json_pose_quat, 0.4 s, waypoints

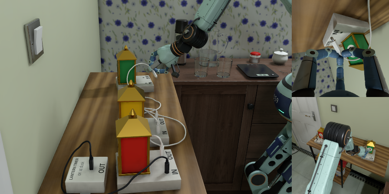R 611 -73 89, 63 -43 -65, 76 17 63, 4, tips 0 -12 132, 12 5 132, -4 1 132. Base. Camera 656 1149 493, -2 -92 -40, -100 2 1
{"arm": {"position": [0.611, -0.073, 0.089], "rotation": [0.414, 0.638, 0.645, 0.076], "gripper": 0.004, "thumb": [0.000, -0.012, 0.132], "index": [0.012, 0.005, 0.132], "middle": [-0.004, 0.001, 0.132]}, "base": [0.000, 0.000, 0.000]}

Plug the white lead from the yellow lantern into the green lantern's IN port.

{"arm": {"position": [0.643, -0.079, 0.085], "rotation": [0.466, 0.620, 0.613, 0.151], "gripper": 0.000, "thumb": [0.000, -0.011, 0.131], "index": [0.008, 0.004, 0.130], "middle": [0.000, 0.000, 0.130]}}
